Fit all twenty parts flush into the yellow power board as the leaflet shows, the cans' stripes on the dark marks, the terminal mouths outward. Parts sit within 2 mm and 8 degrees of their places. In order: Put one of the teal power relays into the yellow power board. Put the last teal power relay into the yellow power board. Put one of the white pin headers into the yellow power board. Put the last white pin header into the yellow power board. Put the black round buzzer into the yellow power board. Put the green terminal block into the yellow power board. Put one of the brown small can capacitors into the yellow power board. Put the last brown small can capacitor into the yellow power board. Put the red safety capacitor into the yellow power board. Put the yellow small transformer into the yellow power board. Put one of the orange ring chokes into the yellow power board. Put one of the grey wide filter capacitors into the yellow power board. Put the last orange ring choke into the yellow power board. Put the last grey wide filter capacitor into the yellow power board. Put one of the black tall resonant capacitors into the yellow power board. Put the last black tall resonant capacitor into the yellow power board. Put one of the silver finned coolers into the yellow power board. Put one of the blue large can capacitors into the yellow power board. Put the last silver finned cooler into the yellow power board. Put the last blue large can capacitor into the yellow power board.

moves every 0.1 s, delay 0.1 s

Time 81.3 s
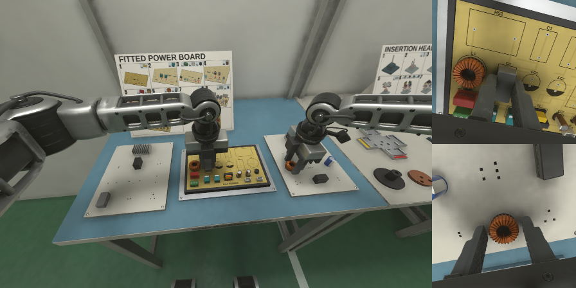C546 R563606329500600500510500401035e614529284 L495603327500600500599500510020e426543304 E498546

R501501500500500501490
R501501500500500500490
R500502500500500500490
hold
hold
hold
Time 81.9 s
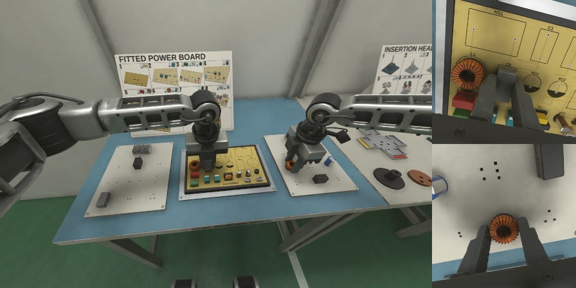C546 R563606329500600500510500401035e614529284 L495603327500600500599500510020e426544304 E498546

L500500500
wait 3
L500500500500500500510
L500500500500500500505
hold
L500500501
R500499500 L500499501
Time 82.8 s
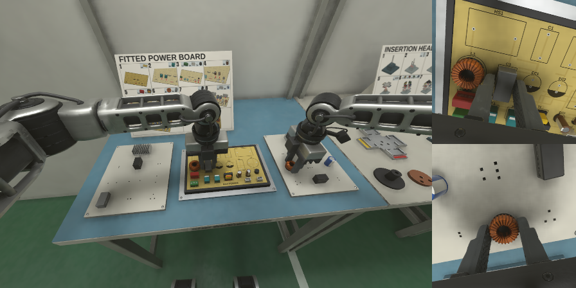C546 R563606329500600500510500401035e614529284 L495603327500600500599500510025e426544304 E498546

R500494500 L500497500
R499489500500499500500 L500493500
R497490500500496500500 L500488500
R494493501500492500500 L498487499
R490493501500486500500 L493489497
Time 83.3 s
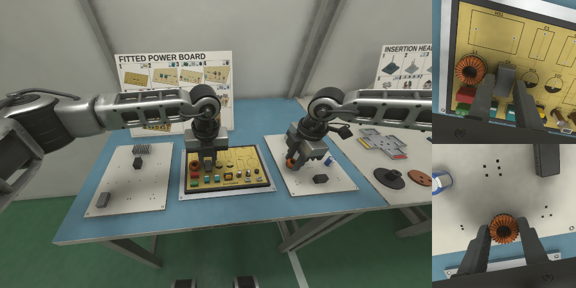C546 R562603329500600500514500401035e615528283 L495600327500600500599500510025e426542304 E498546

R486493501500480500500 L484492494
R482493502500474500500 L473494490
R479493502500471500500 L462496486499500500506
R479494502500470500500 L451497482
R479494502500469500500e486494513 L445498480
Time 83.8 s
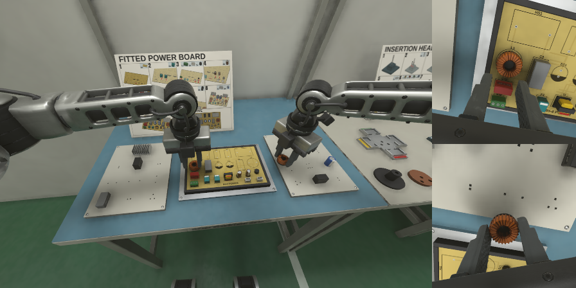C546 R553599330500600500555500417035e610527288 L481596322500600500599500510031e415540300 E498546

R479495502500469500500 L443500479
R479496502500470500500 L442501479
R479497501500470500500 L443503478
R478498502500470500500 L443505478
R479499502500470500500 L442506479
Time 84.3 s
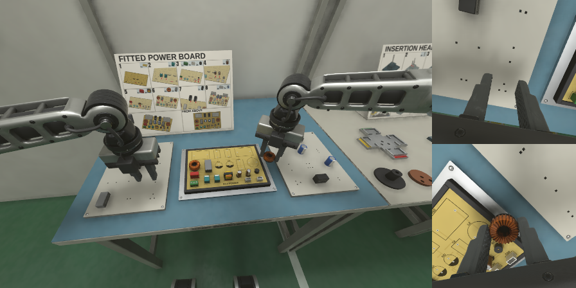C546 R542596331500600500592500460035e603525295 L450596310500600500599500510031e388538280 E498546

R480500502500471500500 L445507480
R483500502500474500500 L453508482
R487502501500480500500 L463509486
R491503500500487500500 L475509491
R495503501500493500500 L486507495
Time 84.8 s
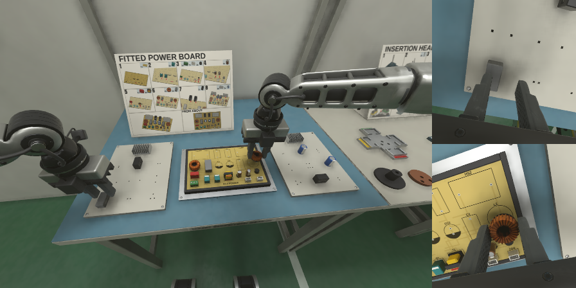C546 R533597332500600500600500506035e596526300 L425600301500600500599500510031e374536253 E498546

R498502501500497500500
L499501500
hold
hold
R500503499 L500503500
R500506499 L500507500
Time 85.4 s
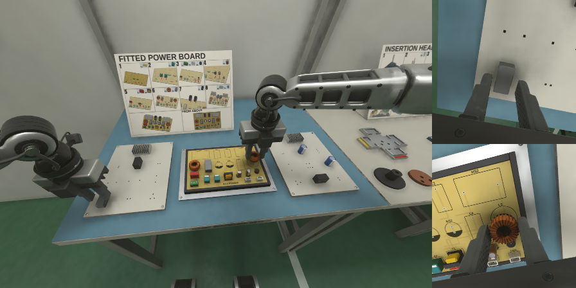C546 R531598332500600500600500510035e594526301 L422602300500600500599500510031e373536249 E498546

R500508500e498499501 L500509500
R500509500e499501501 L500509500
R500507500e501504500 L500507500
R500506500e500502500 L500505501500500500469
R500505500 L500503500e500500501
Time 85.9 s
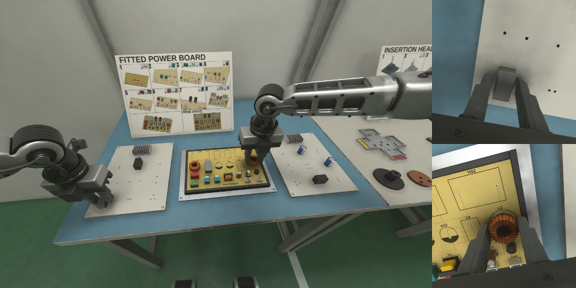C546 R532603332500600500600500510035e594528301 L422607300500600500599500510031e373537250 E498546

R500504500
L500501500
R500502500 L500501500
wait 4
R500500500
hold
hold
hold
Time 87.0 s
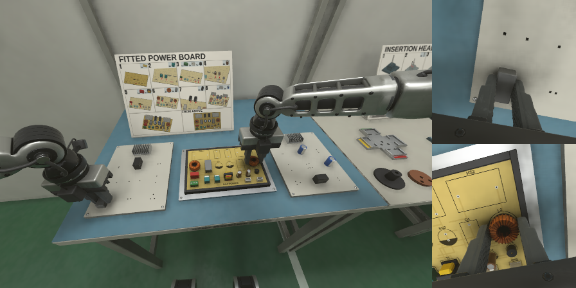C546 R532603332500600500600500510035e594528302 L422607300500600499599500510020e373537250 E498546

R500500500500500500510
R500500500500500500505
hold
hold
R500499500 L500498500
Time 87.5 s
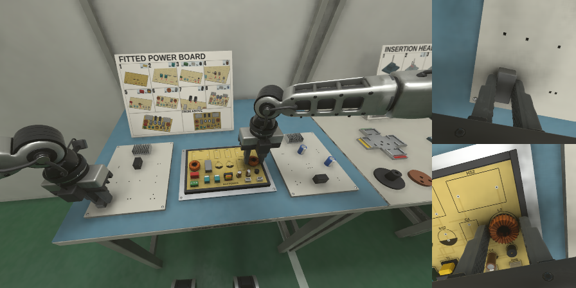C546 R532603332500600500600500510040e594528302 L422607300500600500599500510020e373537250 E498546

R500497500 L500493500
R500493500 L502489500
R500489500 L507490502
R501487500 L516491505
R504490499 L528492509
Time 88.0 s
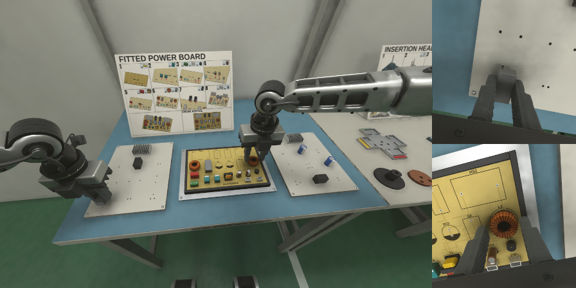C546 R532600332500600500600500510040e594526301 L425603301500600500599500510020e373536251 E498546

R509493497 L539491512
R516494495 L549491515
R523494493500500500504 L556492517
R529495491 L559492517e536503554
R532497490 L559492517e540499550
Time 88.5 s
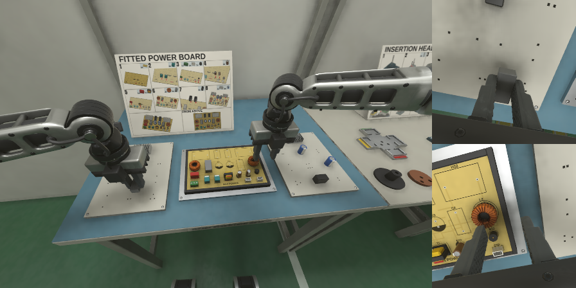C546 R540596329500600500600500510044e600525297 L449598308500600499599500510020e383539273 E498546

R533498489 L558494517
R533499489 L558495517
R533500490 L558495518501500499500
R533501490500499500500 L558496518
R533502490 L558498517
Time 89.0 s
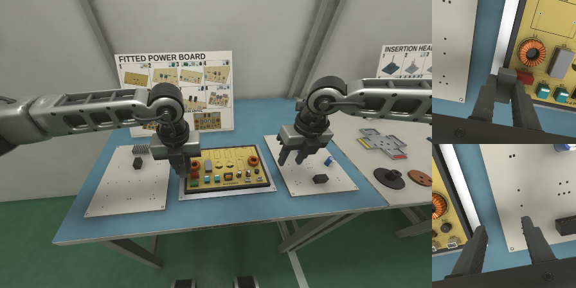C546 R558595324500600500600500510044e614525284 L481595318500600499599500510020e408539297 E498546

R533503489 L558499517
R534504489 L558500518
R532505490 L555501517
R527507491 L548502515
R521507493 L537503512
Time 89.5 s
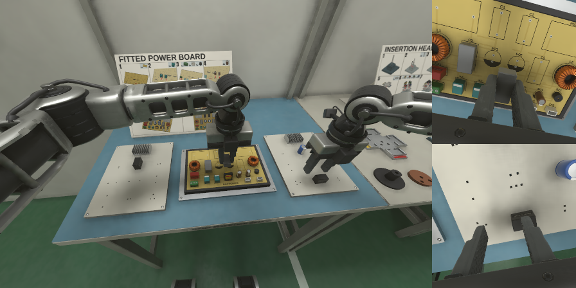C546 R575597318500600500599500511044e624528268 L511595326500600499599500510020e439540306 E498546

R514507496 L524504509
R508506498 L513505505
R503503499 L505503503
R501501500
L500500500
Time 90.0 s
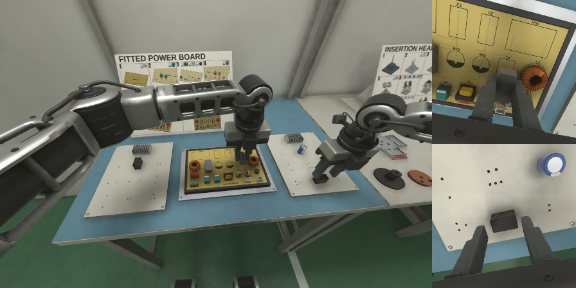C546 R581600316500600500599500511044e626530262 L521597330500600500599500510020e453540306 E498546

R500500500 L500500500
R500501500e500505499 L500502500
R500504500 L500508500
R500507500 L500512500
R500509500 L500512501
R500510500 L500511500
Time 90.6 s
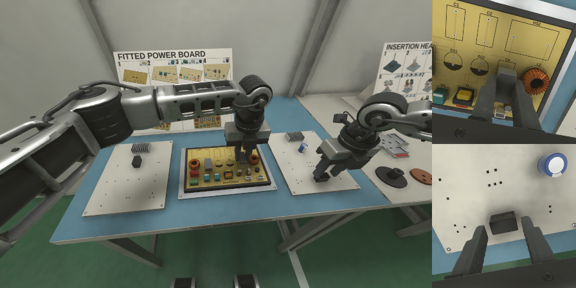C546 R581600316500600500599500511044e626530262 L521597330500600500599500510020e453541306 E498546

R500507500 L499508500
R500504500500500500460 L499506500
R500502500500500500460 L500505500
R500502500500500500465 L500505500
hold
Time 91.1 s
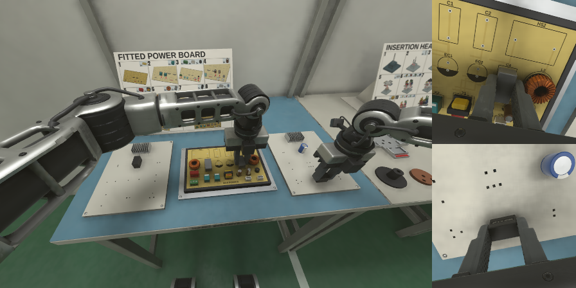C546 R581603316500600500599500511033e626530263 L521602330500600500599500510020e453543306 E498546

hold
hold
hold
L500500500
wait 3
L500500501500500500510
L500500501500500500505
hold
hold
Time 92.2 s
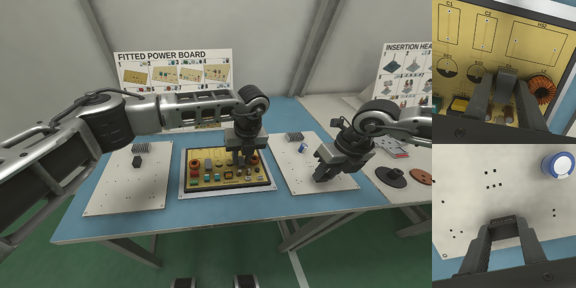C546 R581603316500600500599500511033e626530263 L521602330500600500599500510025e453543306 E498546

R500500500
R500495500 L501497500
R499489501500501500500 L500493499
R496484502500503500500 L500488499
R491481504500506500500 L498486500
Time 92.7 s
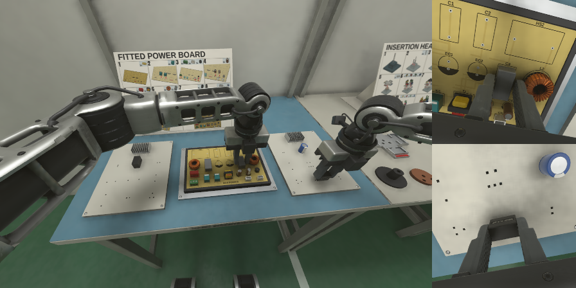C546 R580600316500600500600500509033e626530263 L521600330500600500599500510025e453542306 E498546

R482481506500511500500 L494488501
R473482509500517500500 L487492501
R466484513500522500500 L475494500
R461485515500525500500 L463494501500500500504
R459487515500526500500e477488535 L452495501
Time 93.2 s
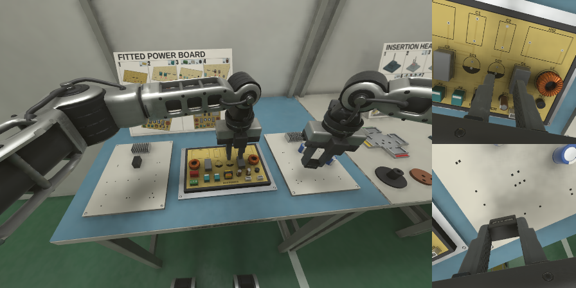C546 R567590321500600500598500480033e622527272 L513595330500600500599500510025e446539307 E498546

R459489515500527501500e474489534 L445496501
R459492515500527501500e471491533 L442497501
R459495514500527500500 L443498501
R459498515501527500500 L443500501
R459500515501527500500 L442501501
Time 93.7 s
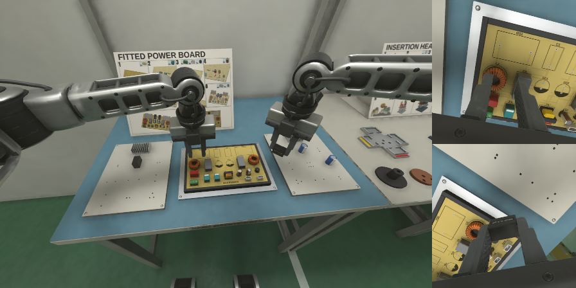C546 R545586329500600500576499435033e607522290 L483593330501600501599499510029e419538302 E498546

R459503515500527500500 L442503501
R459506515500527501500 L443504501
R459509515501526501500 L443504501
R460510515501526500500e462502518 L445505501
R465512513500523500500e464504515 L451506501
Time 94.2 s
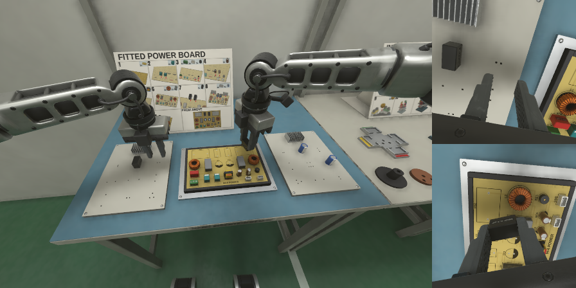C546 R523589338500600500536500407033e588522304 L452595331501600500599499510029e396538288 E498546

R472515510500518500500e472506510 L460507501
R482517507501513501500 L473507500
R489515504501508500500 L484506500
R495509502 L493504500
hold
